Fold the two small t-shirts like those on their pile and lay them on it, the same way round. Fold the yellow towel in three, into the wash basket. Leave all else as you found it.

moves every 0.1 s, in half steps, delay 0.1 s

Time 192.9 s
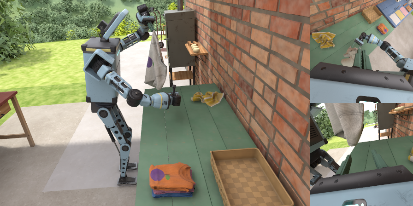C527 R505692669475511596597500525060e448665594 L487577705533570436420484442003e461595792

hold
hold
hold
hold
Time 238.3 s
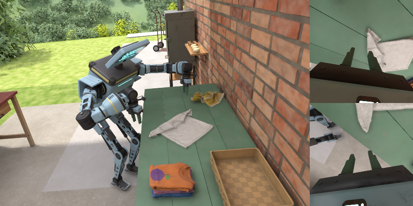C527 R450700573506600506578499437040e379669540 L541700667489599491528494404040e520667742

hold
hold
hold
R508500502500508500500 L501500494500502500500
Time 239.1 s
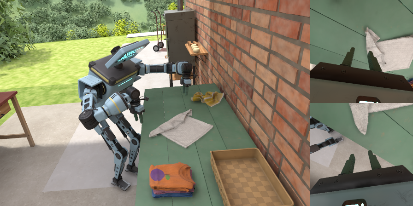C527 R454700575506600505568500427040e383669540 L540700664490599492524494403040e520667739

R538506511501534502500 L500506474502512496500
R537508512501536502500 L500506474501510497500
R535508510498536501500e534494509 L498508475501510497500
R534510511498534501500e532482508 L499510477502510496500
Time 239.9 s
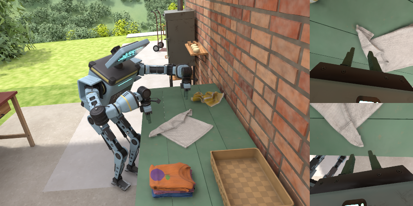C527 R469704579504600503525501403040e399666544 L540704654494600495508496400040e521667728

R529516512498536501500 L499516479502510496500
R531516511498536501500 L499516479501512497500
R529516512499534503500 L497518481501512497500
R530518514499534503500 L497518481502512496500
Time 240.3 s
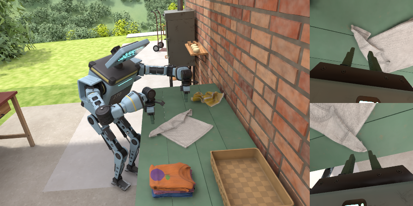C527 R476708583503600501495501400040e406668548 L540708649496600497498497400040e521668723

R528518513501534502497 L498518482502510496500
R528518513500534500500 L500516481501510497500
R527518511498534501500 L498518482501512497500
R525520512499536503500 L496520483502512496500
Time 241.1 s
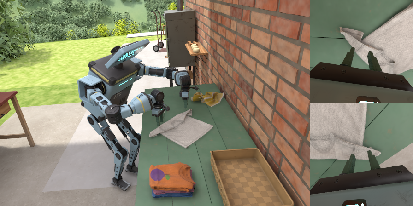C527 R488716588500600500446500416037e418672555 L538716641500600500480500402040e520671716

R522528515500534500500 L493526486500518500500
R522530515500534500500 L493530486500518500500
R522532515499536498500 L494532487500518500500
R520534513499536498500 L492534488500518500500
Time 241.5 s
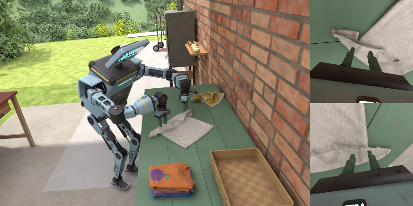C527 R492722591500600500426500433037e422675560 L537722638500600500467500406040e519673713

R519534514500534500500 L492534488500518500500
R515528512500526500500 L493528490500514500500
R508520509500518500500 L496520493500510500500
R505510504500510500500
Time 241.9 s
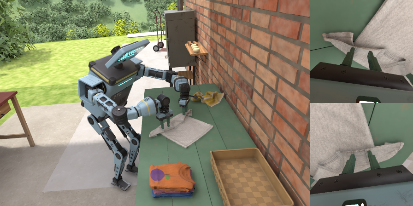C527 R496728594500600500413500450037e425679564 L536728636500600500457500410040e518676711

hold
L500500500
hold
L500502500
R498506501 L498508501
R498514504 L497514502499500498500
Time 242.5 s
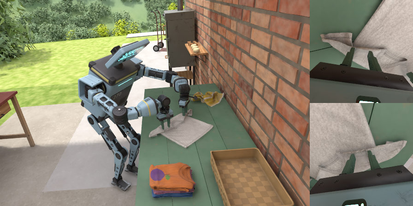C527 R496729594500600500411500454037e426680564 L535729635500600500455500411040e517677710

R496518505 L497518502
R496516505499500498500 L497518502
R496516505 L497518502
R498514504 L497516502
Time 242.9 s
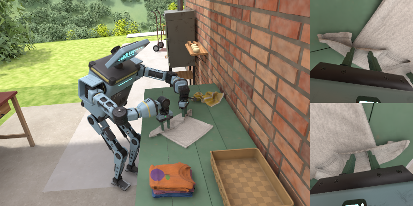C527 R496733595500600500411500454037e425682564 L535733636500600500455500411040e517679711

R498510501 L498510501500502500497
hold
hold
hold
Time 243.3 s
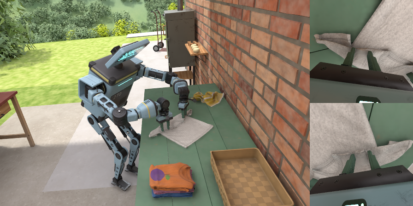C527 R495735596500600500411500454037e425683564 L534735636500600500454500411037e517680712

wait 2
L500502500
R500504500 L500504500
R500506500 L500506500
R500508500 L500508500
R500508500 L500508500
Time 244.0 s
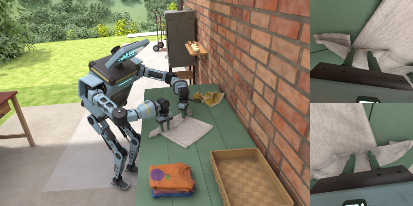C527 R495735596500600500411500454037e425683565 L534736636500600500454500411037e517680712

R500508500 L500508500
R500508500 L500506500
L500508500
hold
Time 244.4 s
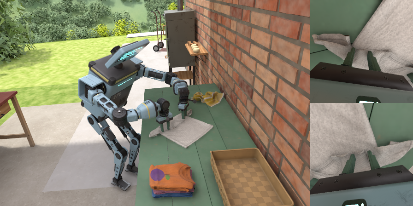C527 R495736596501600500411500454037e425683565 L534737636501600500454500411037e517681712

hold
R500506500500500500495 L499506498500500500495
R501506502
R503508501500502500495 L499508498500500500496
L499508498
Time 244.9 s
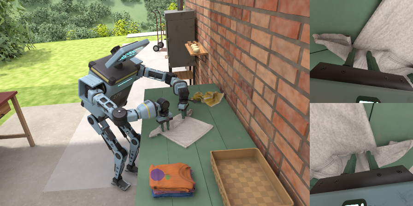C527 R495736596501600500411501454032e425683565 L534737636501600500454500411032e517681712

R503506501501500502496 L499506498501500502495
L498506497
R503508501500500500495 L499508496498500501496
hold
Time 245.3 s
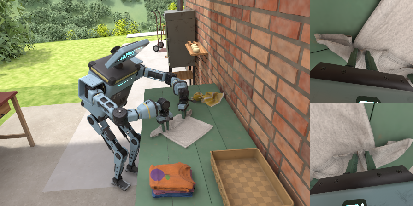C527 R496736596500600500411500454024e425683565 L534737636500600500454500411023e517681711

R501506502500500500496 L499506498500500500495
R503506501
R503508501500500500495 L499508498500500500496
L498508497
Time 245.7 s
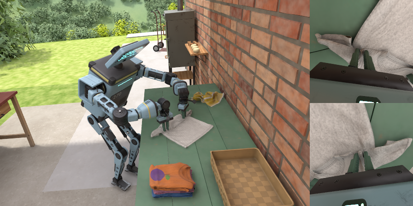C527 R496736596501600500411501455016e426683566 L534737635501600500454500411015e516681711

R503506501500500500497 L499506498500500500497
R503508501 L499506498
R503508501501500502497 L499508498501498502497
hold
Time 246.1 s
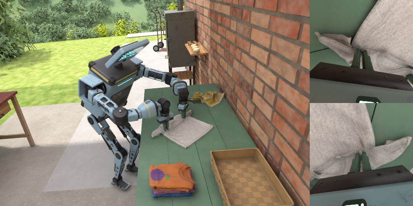C527 R497736597501600500411501454008e426683566 L533737635501600499454500411008e516681710

R503506501 L499506498500500500500
R504506502 L499508496
hold
R501508502
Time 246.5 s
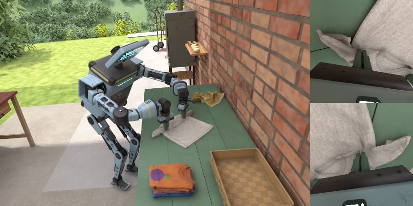C527 R497736597500600500411500454004e426683566 L533737634501600500455500411003e516681710

L500506500
hold
R501506502500500500500
L500508500
R500508500
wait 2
R499496503499498498500 L498496501499502498500
R498482504495498496500 L497484502495504496500
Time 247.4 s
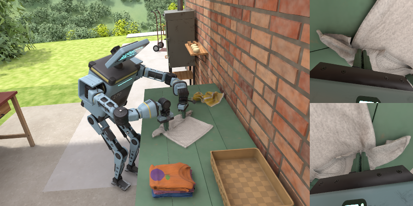C527 R497736597501600500411501454004e427683566 L533737634501600499455500411003e516681710

R494470506491496494500 L496470505493504493500
R491462508490494492500 L494462509492506491500
R489462512490492492500 L489460512492506491500
R487464513489492490500 L489462512492506491500
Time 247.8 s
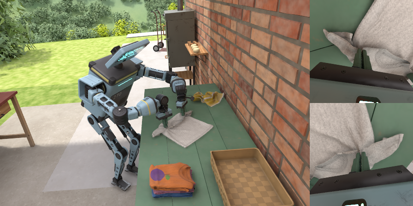C527 R496729598506600494413502451004e426681565 L532731636506600494451498413003e518680714

R487468516488492489500 L487466513490508488500
R485470517485492488500 L485468514487508484500
R482472519484492487500 L482470519486508483500
R478472521483492485500 L481472522486508483500
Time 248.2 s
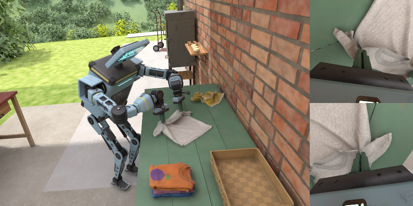C527 R493722602515598484416504445004e425678563 L529723638516598485446496416003e519678722

R478474524481492486500 L478476521485508484500
R476478525482494488500 L477476523485508484500
R479484523486494490500e507482500 L480482520488506486500
R484488515490496492500e506478498 L485488514493504490500
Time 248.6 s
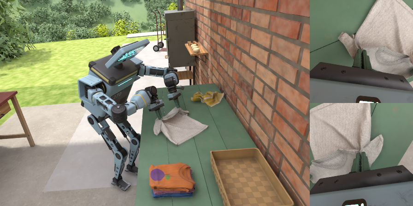C527 R488717607526593473420506440004e425675562 L524717643527593473440494420003e519677733

R491494508495498496500 L493494507497502495500
L498498501
hold
hold
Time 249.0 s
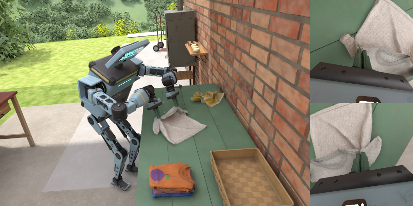C527 R486716609529591470421506439004e426672562 L522716645530591470439494421003e519677737

hold
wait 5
R500500500499500498500
hold
hold
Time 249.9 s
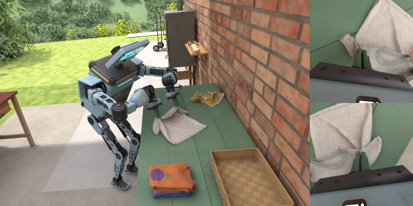C527 R486716609530591470421506439004e426673562 L522716645529591471439494421003e519677736

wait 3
R502504496501498502500
R503510493505498504500
R505516490506500506500
R506520487506500506500
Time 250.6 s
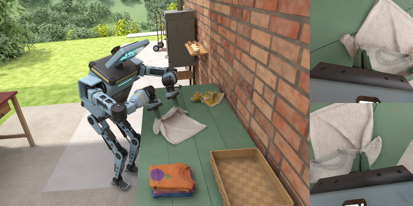C527 R486718608528592472421506439004e425673561 L522716645529591471439494421003e519677736

R506522487507500507500
R506522487507500507500
R505518490506500506500
R503512491505500504516
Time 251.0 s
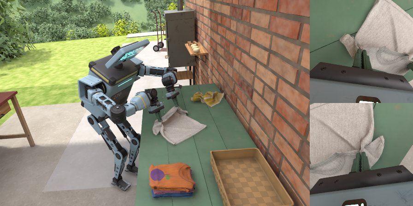C527 R488722605524594476421505439004e424675560 L522716645529591471439494421003e519677736

R501506494
hold
hold
R499500503500500500515
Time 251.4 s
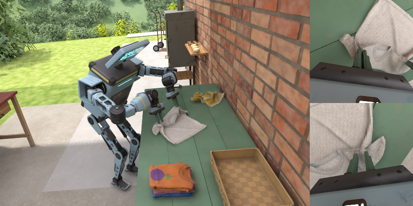C527 R488723604522595478421505439020e423676560 L522716645529591471439494421003e519677736

hold
R500500500
hold
hold
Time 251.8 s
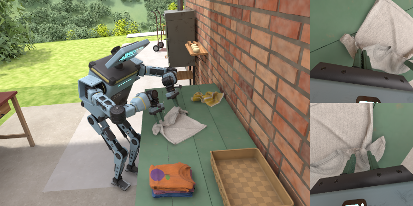C527 R488723604522595478421505439035e423676560 L522716645529591471439494421003e519677736

hold
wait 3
R497490499501498502500 L493502507497500495500
R494478499503498505503 L487502516493500493500
R491464497505498508500 L479504523488500489500
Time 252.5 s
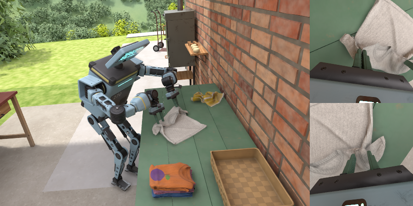C527 R488723604522595479421504439035e423676560 L522716645531590470439494421003e519678737

R491456494508498509504 L474506526486502485500
R493458490508496509500 L473510528485502484500
R494464487509496511500 L476510525485500484500
R496472483509496511500 L480510520487500487500
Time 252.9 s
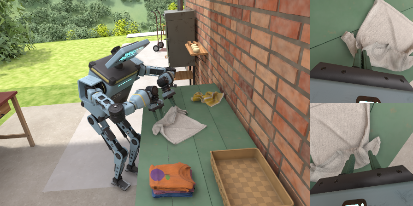C527 R486714603516597484422503437040e422672558 L517718651539583461438492422003e517680746

R500476481508496509500 L483510518489500490500
R501480476507494510500 L484510515492500491500
R502480470508494509500 L485512514492500491500
R505484463507494507500 L487514513492500491500
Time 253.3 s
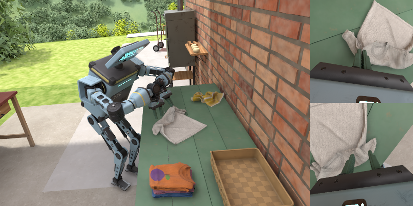C527 R486709598509599490425501434040e421669557 L513720655546576454437491422003e514683753

R506486458507494507500 L487514513493500493500
R507488452507494507500 L490516511493500493500
R507492452505494508500 L493514507493500493500
R508496457504494507500 L494512506494500494500
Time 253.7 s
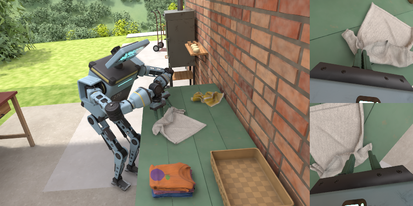C527 R487706591505600496427501431040e419667555 L510722657550571450437490423003e511686757

R507496467503496505500 L495510503497500495500
L498506501498500497500
R501500494
hold
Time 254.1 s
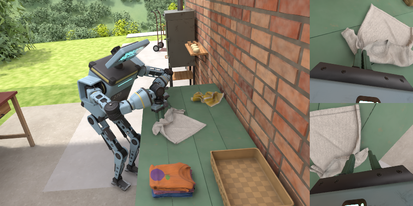C527 R488705583500600499430500429040e418666555 L509725658553567447437490423003e510688758

R500500500500500500500
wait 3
L499506503
L501512504
L501516504
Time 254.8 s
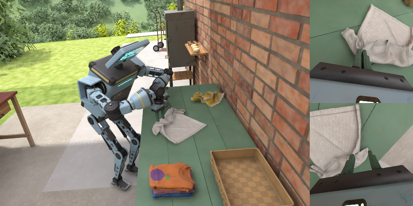C527 R488705583500600499430500429040e418666555 L509725658553567447437490423003e510688759

L501516504
L499516506
L499514506500500500516
hold
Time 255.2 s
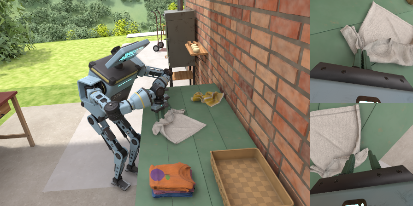C527 R488705583500600499430500429040e418666555 L509729660553567447437490423003e509689760

L501502502
hold
L500500500500500500518
hold
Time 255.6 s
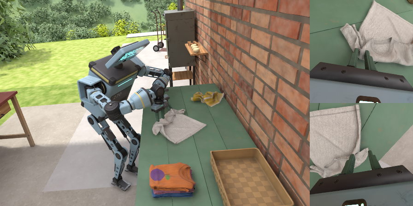C527 R488705583500600499430500429040e418666555 L509730660553567447437490423019e508689761

hold
hold
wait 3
R497500499500492500500 L499496503502500503500
R492500498500484500500 L502490506504498507500e507482500
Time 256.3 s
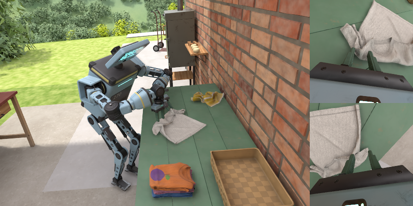C527 R488705583500600499430500429040e418666555 L509730660553567447437490423037e508689761

R488500496500476500500 L504484509507496510500
R486498497500468500500 L502480511508496512500
R483498497501464502500 L502478511509496513500
R483498497501464502500 L501478509508494516500
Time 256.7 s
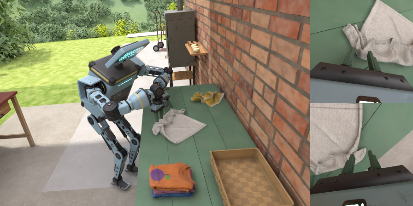C527 R487704582500600499440500420040e416666553 L509727661550571451439489422037e510685761

R483498497500466500500e482484488 L502478506508494516500
R484498498500466500500e485474488 L503478505509496513500
R485498495500466500500e486482490 L507478503509496513500
R486498497500466500500e485494491 L507480503509494513500
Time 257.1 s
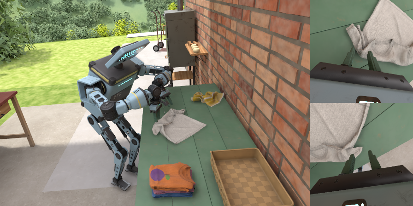C527 R483704581500600500467500406040e413663551 L510722663543580458443487419037e512681759

R486498497501466502500 L506478501507492514500
R486498497501466502500 L506478501508490516500
R486500497500468500500 L511480498507482517500
R486498497500472500500 L517478496505474518500
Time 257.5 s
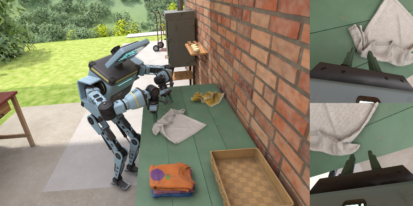C527 R480704581500600500492500400040e410662549 L511717664535587465449487415037e514677757

R486498497500474500500 L520480494505470518500
R486498497500474500500 L526480492505470518500
R486498497500474500500 L532480491507470517500
R488498496500472500500 L537478488504470517500
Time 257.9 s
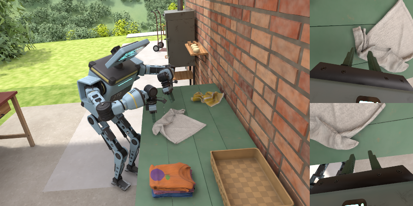C527 R477703580500600500513500401040e408662548 L516713663529593476470484406037e517676750

R489500498500472500500 L542480484504470517500
R489500498501474502500 L547478484505470518500
R489498498501474502500 L548480483505472518500
R489498498500472500500 L553480482504472517500
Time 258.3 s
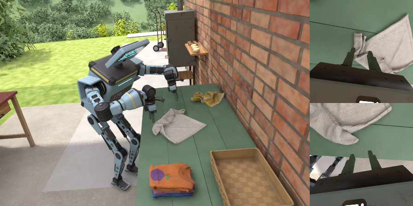C527 R474703579500600500533500406040e405662547 L525708659521597485494486401037e519674743

R487498499500472500500 L556480480504470517500
R489498498500474500500 L555478478505470516500
R492498498500478500500 L545484480504476514500
R494500499500484500500 L533488485502484511500
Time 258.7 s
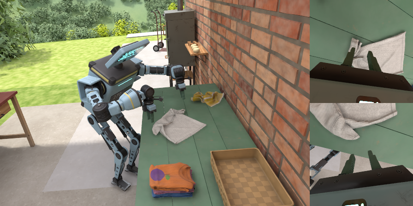C527 R471702579500600500552500414040e403662546 L537704655510599492518490402037e520671733

L519494492501492504500
hold
hold
hold
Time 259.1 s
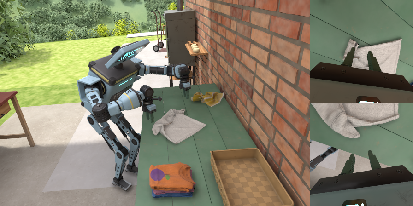C527 R471702579500600500558500418040e403662545 L541702653506600494526492404037e521670729

B504499500
B514495500
R502500499 B527490501
B540486501
